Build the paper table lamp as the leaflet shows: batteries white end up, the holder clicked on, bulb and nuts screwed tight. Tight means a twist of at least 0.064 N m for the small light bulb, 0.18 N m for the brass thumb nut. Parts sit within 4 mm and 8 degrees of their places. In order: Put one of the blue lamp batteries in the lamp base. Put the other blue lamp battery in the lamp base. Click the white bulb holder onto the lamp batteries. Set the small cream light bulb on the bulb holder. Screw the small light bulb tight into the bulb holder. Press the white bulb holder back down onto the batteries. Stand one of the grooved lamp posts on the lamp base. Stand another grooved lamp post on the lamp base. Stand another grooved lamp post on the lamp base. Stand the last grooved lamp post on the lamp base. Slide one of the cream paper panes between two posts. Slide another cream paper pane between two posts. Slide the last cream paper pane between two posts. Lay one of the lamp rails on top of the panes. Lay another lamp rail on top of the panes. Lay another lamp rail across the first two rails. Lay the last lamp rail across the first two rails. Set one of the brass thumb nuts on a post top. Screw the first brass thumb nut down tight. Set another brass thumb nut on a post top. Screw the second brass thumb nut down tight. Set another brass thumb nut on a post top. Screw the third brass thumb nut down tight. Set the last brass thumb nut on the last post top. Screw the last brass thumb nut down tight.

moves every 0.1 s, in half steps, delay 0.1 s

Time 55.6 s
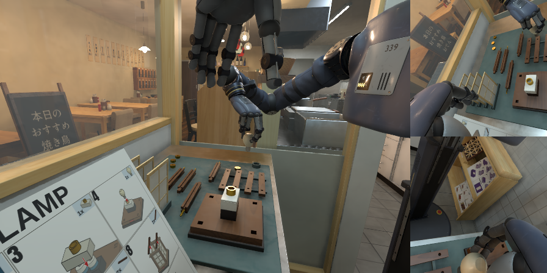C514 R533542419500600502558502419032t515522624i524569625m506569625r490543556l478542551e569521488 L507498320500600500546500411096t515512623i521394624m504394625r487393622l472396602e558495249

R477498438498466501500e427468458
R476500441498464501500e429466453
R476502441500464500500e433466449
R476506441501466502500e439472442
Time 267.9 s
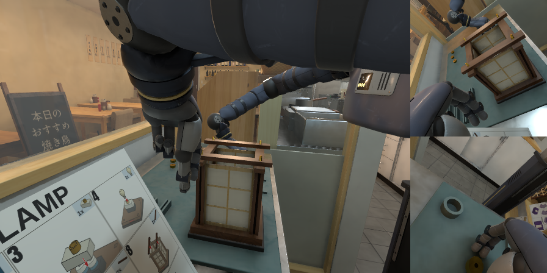C514 R533588465500600500592500461038t515520625i523574626m506573625r490540566l479539559e571504499 L490534321500600500495500400020t515471624i524435625m506436625r490460566l479461560e550492254

Ri500494500m500495500
Rt500505500i500493500m500495500
Rt500505500i500494500m500495500
Rt500505500i500493500m500495500
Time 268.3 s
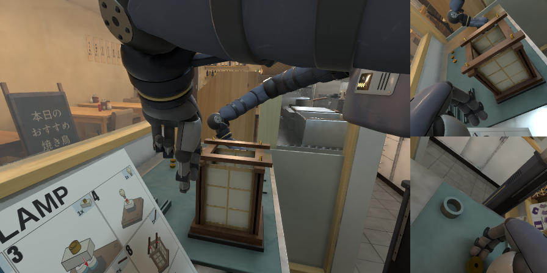C514 R533588465500600500592500461025t515526625i523566626m506567625r490540566l479539559e572504499 L490534321500600500495500400020t515471624i524435625m506436625r490460566l479461560e550492254

Rt500500499i500493500m500495500
Rt500504499i500496499m500498499
Rt501512497i499495498m500496498r500500498l500500499
Rt502521494i499493497m500494497r500500497l500500497
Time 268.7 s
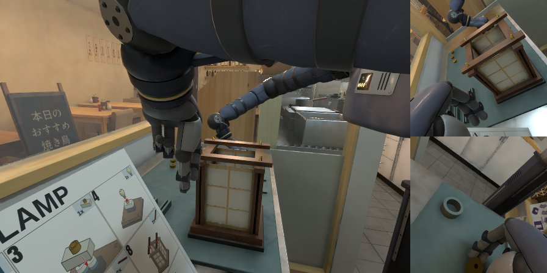C514 R533588465500600500592500461020t515527625i524561626m506562626r490540566l479539559e572504499 L490534321500600500495500400020t515471624i524435625m506436625r490460566l479461560e550492254

R500498500t502522493i498491496m499492496r500500497
R500488500i498489496m499491496r500500497l501500497
R500474500m499490496r500500497
R500466500r500500497l501501498
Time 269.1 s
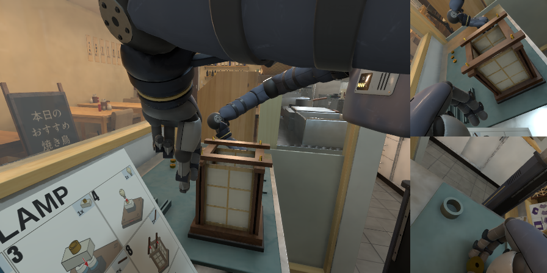C514 R533587465500600500592500461017t515530624i523561625m506563625r490540563l479539556e572503499 L490534321500600500495500400020t515471624i524435625m506436625r490460566l479461560e550492254

R502466499r500500497l500500498e501478508
R500478500e500484504
R500492500r500501497l500500498
hold
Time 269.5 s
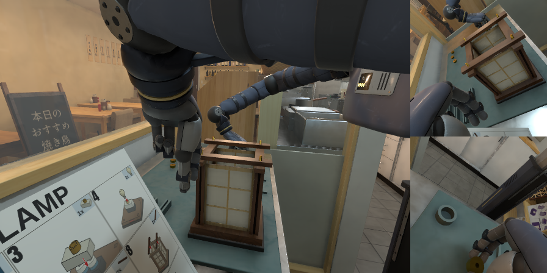C514 R533580465500600500592500461017t515530624i523561625m506563625r490540559l479540554e573500501 L490534321500600500495500400020t515471624i524435625m506436625r490460566l479461560e550492254

hold
R490482478500496500500r499501499l500501499
R480464454500492500500
R472450438500492500500
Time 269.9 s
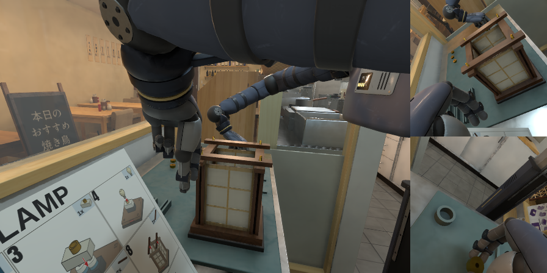C514 R532579463500600500593500462017t515530624i523561625m506563625r490541557l479540552e572500500 L490534321500600500495500400020t515471624i524435625m506436625r490460566l479461560e550492254

R469442426500490500500r500502499l500501499
R466436423500490500500
R465436421500490500500
R466438423500488500500e443486460
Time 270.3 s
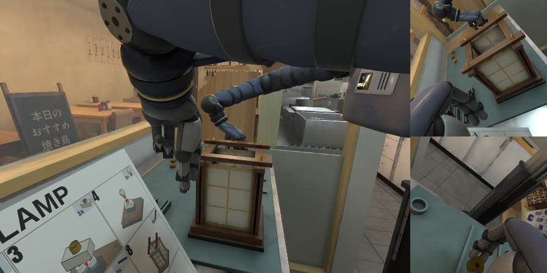C514 R526566448500600500595500469017t515530624i523561625m506563625r490543556l478542551e562499495 L490534321500600500495500400020t515471624i524435625m506436625r490460566l479461560e550492254

R468438422499488498500e440482454
R465438421500490500500
R465438421500490500500
R466436423500490500500e444462444
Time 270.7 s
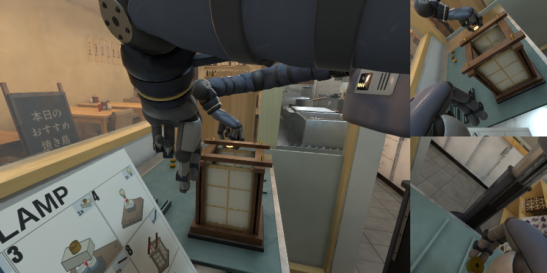C514 R518553431500600500597500477017t515530624i523561625m506563625r490543556l478542551e549496484 L490534321500600500495500400020t515471624i524435625m506436625r490460566l479461560e550492254

R468438422500490500500e441440436
R468438422498488501500e449442435
R468438422498488501500e456448430
R466438423500490500500e456442421
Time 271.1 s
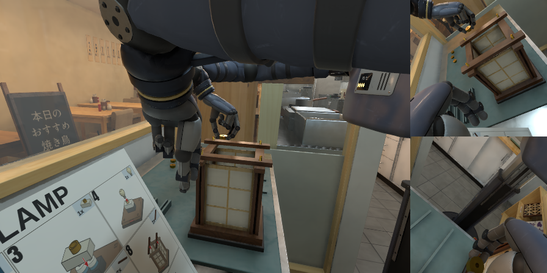C514 R510539413500600499599500486017t515530624i523561625m506563625r490543556l478542551e537486470 L490534321500600500495500400020t515471624i524435625m506436625r490460566l479461560e550492254

R467444427500490500500e467438421
R476478445500492500500e479466439
R485512467e487500460
R493518485498498501500e495510483
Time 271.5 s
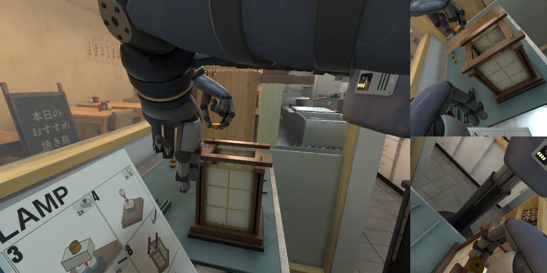C514 R504528398500600500600500493017t515530624i523561625m506563625r490543556l478542551e529475454 L490534321500600500495500400020t515471624i524435625m506436625r490460566l479461560e550492254

Re498500495
hold
R503498501501500502500
hold
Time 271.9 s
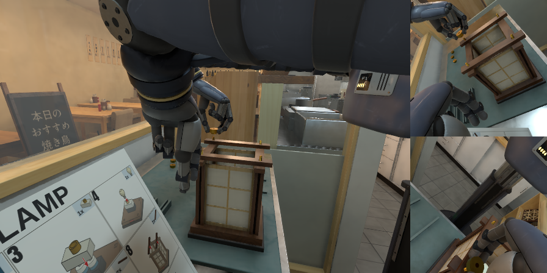C514 R503531396500600499600500494017t515530624i523561625m506563625r490543556l478542551e529476451 L490534321500600500495500400020t515471624i524435625m506436625r490460566l479461560e550492254

R500500500
R498502501
R500508500498500501500
R501514502499500503500
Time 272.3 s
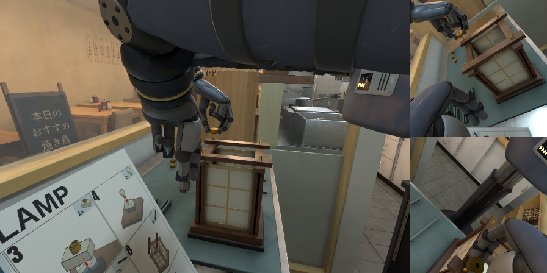C514 R503531396500600500600500494017t515530624i523561625m506563625r490543556l478542551e529476452 L490534321500600500495500400020t515471624i524435625m506436625r490460566l479461560e550492254

R501514502
R500512500
R500510500
R500508500
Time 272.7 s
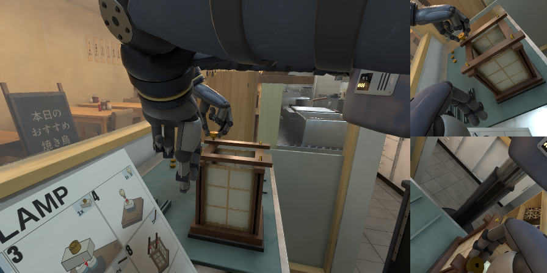C514 R503534396498600499600502494017t515530624i523561625m506563625r490543556l478542551e529477452 L490534321500600500495500400020t515471624i524435625m506436625r490460566l479461560e550492254

R500504500
hold
hold
R500502500500516500500
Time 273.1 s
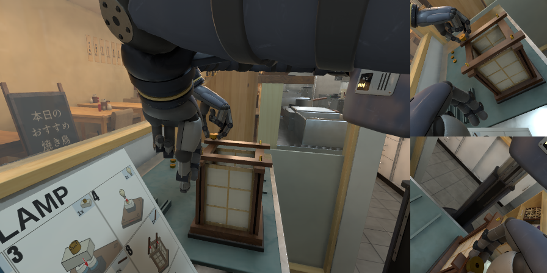C514 R503535396498600499600502494017t515530624i523561625m506563625r490543556l478542551e529478452 L490534321500600500495500400020t515471624i524435625m506436625r490460566l479461560e550492254

R500502500500534500500t501518495i499490497m500492497
R501504502500552500500t501517495i499491497
R503504501500568500500t501516495m500493497e520502555
R501504502500584500500t502516495
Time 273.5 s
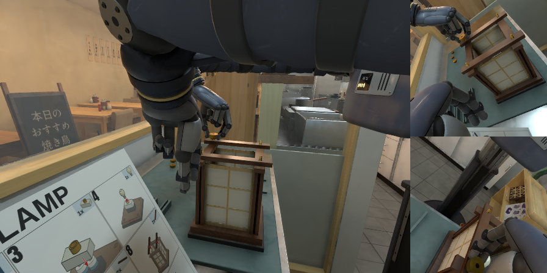C514 R503535396498600500593502464017t514530624i524560625m506563625r490543556l478542551e530479457 L490534321500600500495500400020t515471624i524435625m506436625r490460566l479461560e550492254

R501502502500596500500t503516496i498493498m500493498e538498580
R501502502498600501500
R501504502498600501500t504516496e546488574
R500504500500602500500
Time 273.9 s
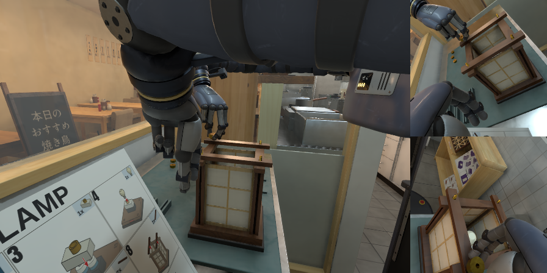C514 R503535396498600501547502412017t513530624i523560625m506563625r490543556l478542551e538478473 L490534321500600500495500400020t515471624i524435625m506436625r490460566l479461560e550492254

R500504500498600501500e543464553
R502504499497586499500e533452534
R503504501497574499500
R500504500500568500500e517444508
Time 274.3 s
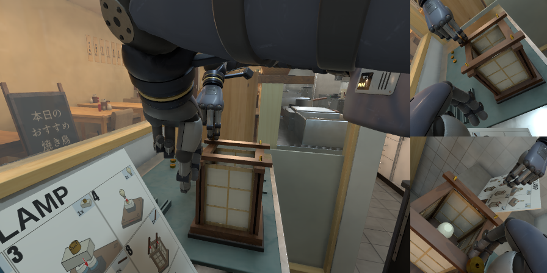C514 R503535396499600502480502402017t514530624i523561626m506563625r490543556l478542551e546470484 L490534321500600500495500400020t515471624i524435625m506436625r490460566l479461560e550492254

R500504500500564500500
R503504501500562500500e504484498
R503504501500562500500e498528505
R500504500500572500500e490556502
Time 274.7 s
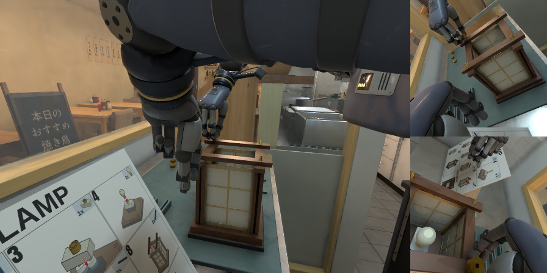C514 R503535396500600502437502422017t514530624i523561626m506563625r490543556l478542551e549462484 L490534321500600500495500400020t515471624i524435625m506436625r490460566l479461560e550492254

R498504501500586500500e477554484
R498504501500596500500t504515495
R499504498500600500500
R499504498502600499500
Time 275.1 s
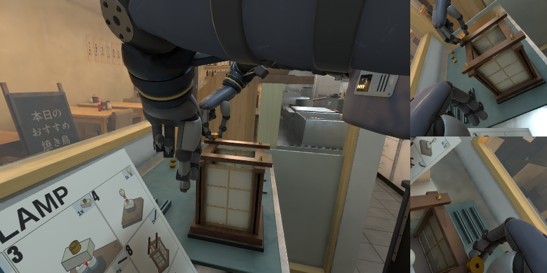C514 R503535396501600501403502477017t515530624i523561626m506563625r490543556l478542551e544471481 L490533321500600500495500400020t515471624i524435625m506436625r490460566l479461560e550493254

R500504500502600499500e447496416
R500504500502600499500e452494412
R500504500502600499500e459490409
R502504499502600499500e469460406
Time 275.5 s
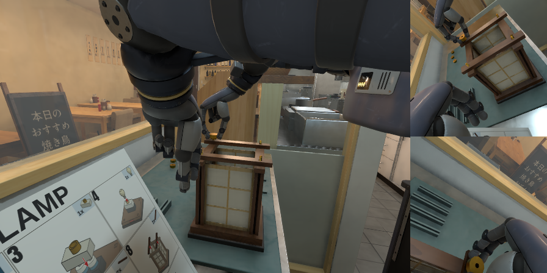C514 R502535396502600499413502550017t515530624i523561626m506563625r490543556l478542551e534471464 L490534321500600500495500400020t515471624i524435625m506436625r490460566l479461560e550492254

R503504501502600499500e480442410
R501504502502590499500e487466431
R500502500501572497500e490494454
R501502502501546497500e495498474
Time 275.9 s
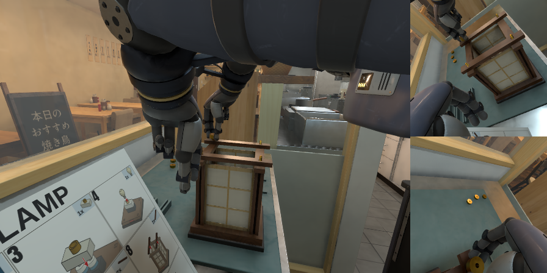C514 R503535395501600499466502594017t515529624i523561626m506563625r490543556l478542551e529463447 L490534321500600500495500400020t515471624i524435625m506436625r490460566l479461560e550492254

hold
R501504502500504500500
hold
Rt502515496
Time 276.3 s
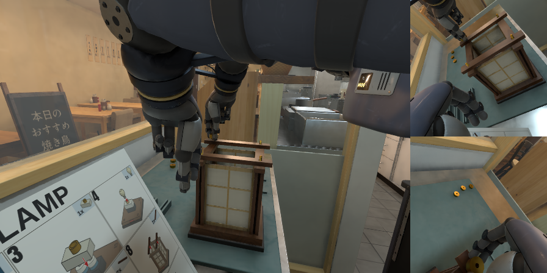C514 R503535396501600499479502598017t515529624i523561626m506562625r490543556l478542551e528463444 L490534321500600500495500400020t515471624i524435625m506436625r490460566l479461560e550492254

Rt501507499i499496499m500497499
Rt500499500i500501500m500501500
Rt500499500i500502500m500502500
Rt500498500i500503500m500503500
Rt500497500i500504500m500504500
Rt500496500i500507500m500504500r500498502l500499502
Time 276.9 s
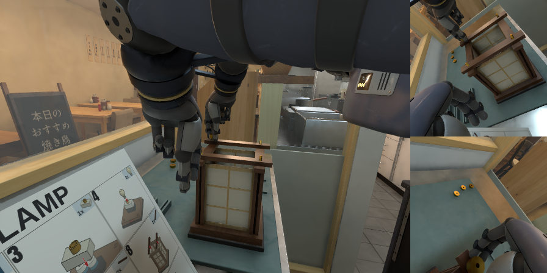C514 R503535396502600499479502598022t515527624i523563626m506565625r490543556l478542551e528463444 L490534321500600500495500400020t515471624i524435625m506436625r490460566l479461560e550492254

Rt500498500i500507500m500503500r500499504l500499503
Ri500506500m500502500r500497504l501497504
Ri500502500r500499506l501499505
Ri500499500r500500504
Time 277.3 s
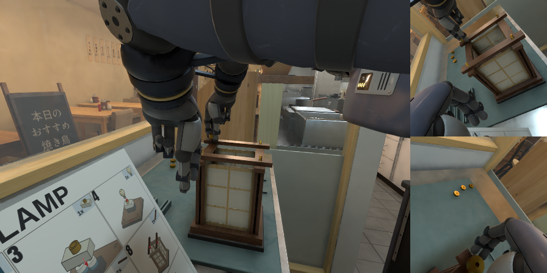C514 R503535396502600499479502598030t515524624i523570626m506569625r490541559l478540554e528463444 L490534321500600500495500400020t515471624i524435625m506436625r490460566l479461560e550492254

R500498500500490500500r500500504l500500503
R500498500500476500500
R500500500500448500500r500500502l500500502e508480518
R500500500500414500500
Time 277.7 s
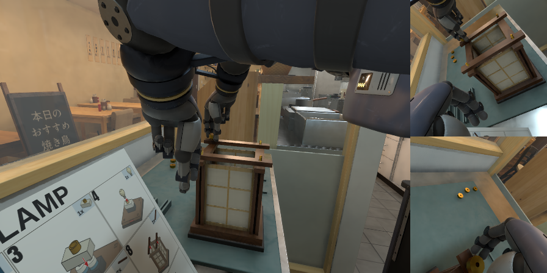C514 R502535396502600499470502596030t515524624i523570626m506569625r490540565l478539558e529462445 L490534321500600500495500400020t515471624i524435625m506436625r490460566l479461560e550492254

R503498501500396500500r500500501
R503498501498392501500e531480578
R501500502498392501500
R501500502498392501500e544492590
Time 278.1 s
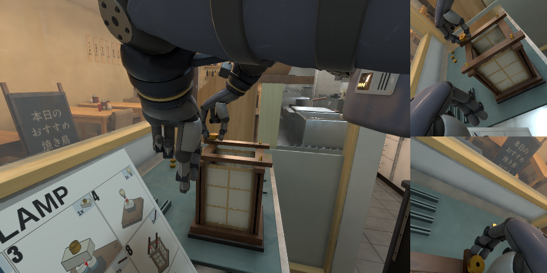C514 R503535396502600500414502551030t515524624i523569626m506569625r490540566l478540559e533457457 L490534321500600500495500400020t515471624i524435625m506436625r490460566l479461560e550492254

R501500502498392501500
R503498501498392501500e552504582
R500498500498404501500e543494557
R498498501498422501500e530480528
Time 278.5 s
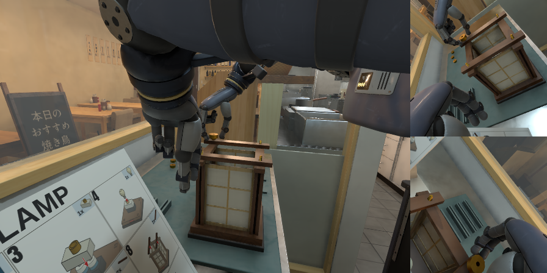C514 R503535396501600502404502471030t515524624i523569626m506569625r490540566l478540559e543457476 L490534321500600500495500400020t515471624i524435625m506436625r490460566l479461560e550492254

R500500500497434499500
R500500500497438499500
R496498502498442501500
R496498502498446501500e500536515
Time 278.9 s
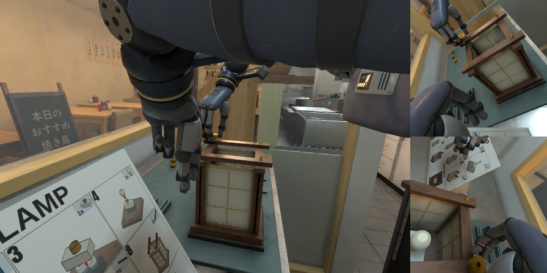C514 R503535396501600502434502425030t515524624i523569626m506569625r490540566l478540559e548453480 L490534321500600500495500400020t515471624i524435625m506436625r490460566l479461560e550492254

R498500501500448500500e499568527
R499502503500446500500
R501500502500436500500
R502500499500426500500
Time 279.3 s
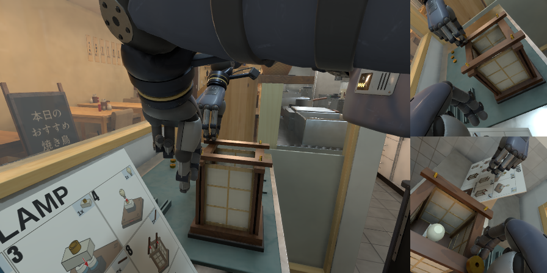C514 R503535396500600501469501405030t515524624i523569626m506569625r490540566l478540559e548463484 L490534321500600500495500400020t515471624i524435625m506436625r490460566l479461560e550492254

R501500497500416500500
R500500500500404500500e458538451
R500500500500394500500
R499500498500390500500e447518416
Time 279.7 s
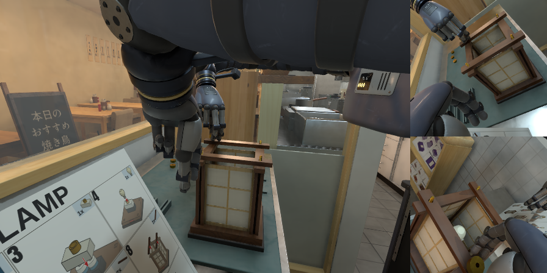C514 R503535396499600501532501405030t515524624i523569626m506569625r490540566l478540559e541474478 L490534321500600500495500400020t515471624i524435625m506436625r490460566l479461560e550492254

R501500497500390500500
R502500499500392500500e457498408
R501500502503392501500
R499500503503390503500
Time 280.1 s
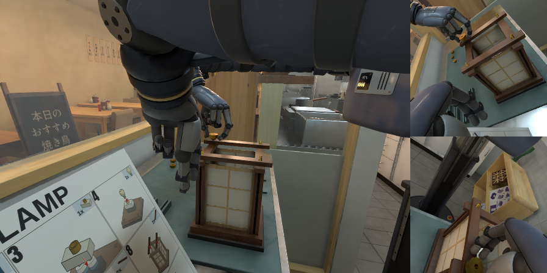C514 R503535396500600498591499460030t515524624i523569626m506569625r490540566l478540559e531477459 L490534321500600500495500400020t515471624i524435625m506436625r490460566l479461560e550492254

R500502500503398501500e481488428
R498500501503416501500
R498498501503440503500e493480466
R500498500503470501500
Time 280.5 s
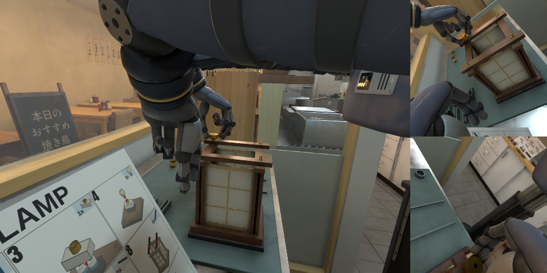C514 R503535396501600498595500533030t515524624i523569626m506569625r490540566l478540559e527475445 L490534321500600500495500400020t515471624i524435625m506436625r490460566l479461560e550492254

hold
hold
hold
hold
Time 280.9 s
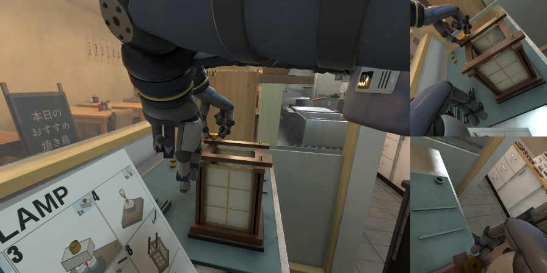C514 R503534396501600499589500545030t515524624i523569626m506569625r490540566l478540559e527474443 L490534321500600500495500400020t515471624i524435625m506436625r490460566l479461560e550492254

Rt500503500i500497500m500498500
Rt500505500i500495500m500495500
R501500502t500505500i500494500
Rt500505500i500494500m500495500
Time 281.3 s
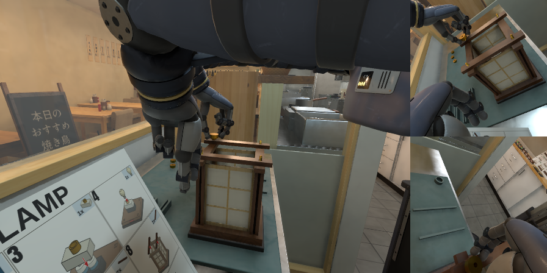C514 R503534396500600500589500545024t515527625i523566626m506566625r490540566l478540559e527474443 L490534321500600500495500400020t515471624i524435625m506436625r490460566l479461560e550492254

Rt500499500i500494500m500495500
Ri500499499m500495500
Rm500495500
Rt500503500i500499500m500500499
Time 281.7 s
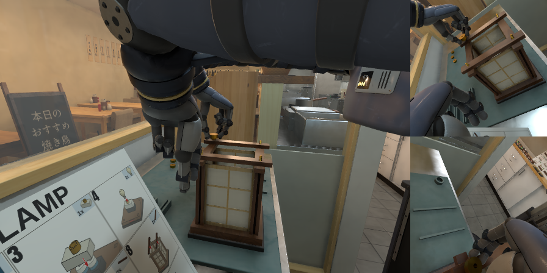C514 R503534396500600500589500545021t515526625i524562625m506561625r490540566l478540559e527473443 L490534321500600500495500400020t515471624i524435625m506436625r490460566l479461560e550492254

Rt501509499i500495500m500498499r500500499
Rt501514497i499493499m500496498r500500497l501500498
R500500500t501514496i499492498m500494498
R500500500500512500500t501515496i499491497m499493497r500500497l501500497
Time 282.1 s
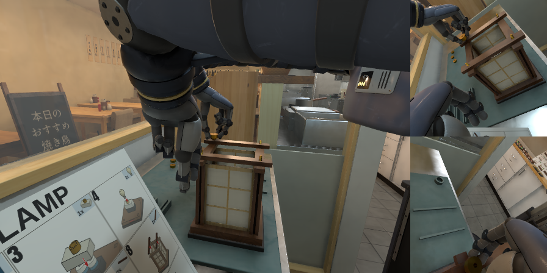C514 R503534396500600500589500545018t515528625i524562626m507561625r490540564l479540558e527473443 L490534321500600500495500400020t515471624i524435625m506436625r490460566l479461560e550492254

R500500500500528500500r500500497
R500500500500548500500i498491497l501500498e505500522
R500500500500564500500t503514496r500500497l500500498
R501500502500580500500t504516495i498491497m500493497l500500498
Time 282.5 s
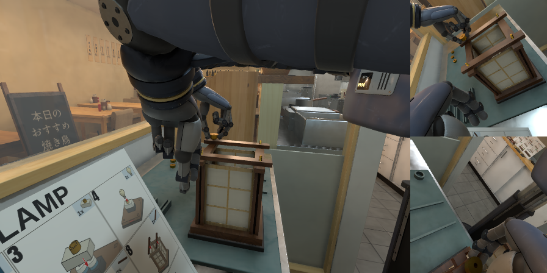C514 R503535396500600500598500519017t514528625i524561626m506560625r490540561l479540555e527474445 L490534321500600500495500400020t515471624i524435625m506436625r490460566l479461560e550492254

R501500502500594500500m500492497r500501497l500500498e519504568
R501500502500600500500l500501498
R500500500498600501500m500493498r500501498l500501498e533500584
R500500500498600501500
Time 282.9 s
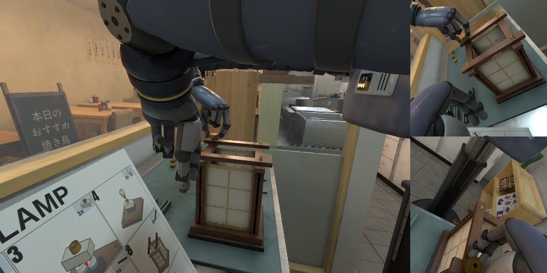C514 R503535396500600501586500450017t515528624i524561626m506559625r490541558l479540553e531475458 L490534321500600500495500400020t515471624i524435625m506436625r490460566l479461560e550492254

R501500502500600500500e546486583
R501500502500600500500r499501499l500501499
R500500500499600503500e549466566
R502500499499596503500
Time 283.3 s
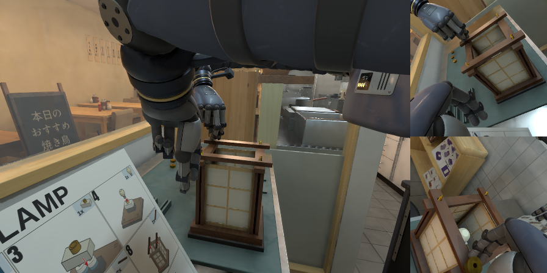C514 R503535396500600501527501404017t515528624i524561626m506559625r490542557l478541551e540473476 L490534321500600500495500400020t515471624i524435625m506436625r490460566l479461560e550492254

R503500501498588501500i498490497r500501499
R502500499498576501500e525422506
R500500500501560502500
R500500500503550501500
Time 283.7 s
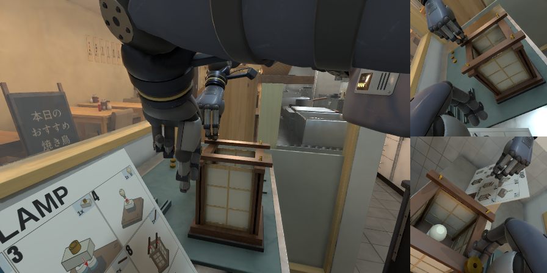C514 R503535396500600500465500406017t515528624i524561626m506559625r490542556l478542551e547460482 L490534321500600500495500400020t515471624i524435625m506436625r490460566l479461560e550492254

R502500499500546500500e504440474
R503500501500546500500e501474488
R503502503502552499500e497520508
R501502502500558500500
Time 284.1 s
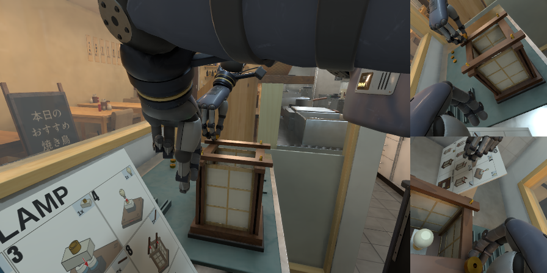C514 R503535396500600501435501424017t515528624i524560626m506559625r490543556l478542551e549448478 L490534321500600500495500400020t515471624i524435625m506436625r490460566l479461560e550492254

R498500501500562500500
R500500500500574500500
R499500498500592500500e463506451
R499500498500600500500
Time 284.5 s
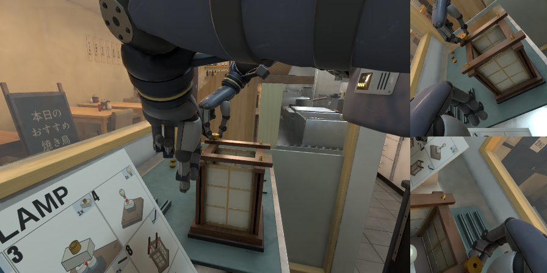C514 R503535396500600500405500468017t515528624i524560626m506559625r490543556l478542551e546454478 L490534321500600500495500400020t515471624i524435625m506436625r490460566l479461560e550492254

R500500500502602499500e451500415
R500500500502602499500
R502500499502602499500e459506413
R503500501501602497500
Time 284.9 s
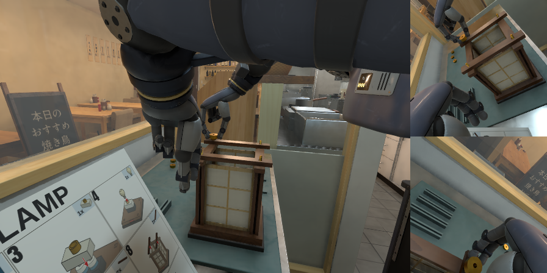C514 R502535396500600499410500543017t515528624i524560626m506559625r490543556l478542551e536455462 L490534321500600500495500400020t515471624i524435625m506436625r490460566l479461560e550492254

R503500501501600497500e473518429
R504500498501588497500
R504500498501568497500
R502500499501542497500
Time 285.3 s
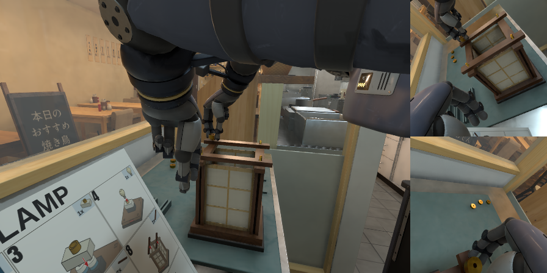C514 R503535396500600500458500591017t515528624i524560626m506559625r490543556l478542551e530458447 L490534321500600500495500400020t515471624i524435625m506436625r490460566l479461560e550492254

hold
hold
R502500499500500500500t503515496i498491497m500494497
Rt501507499i499496499m500497499
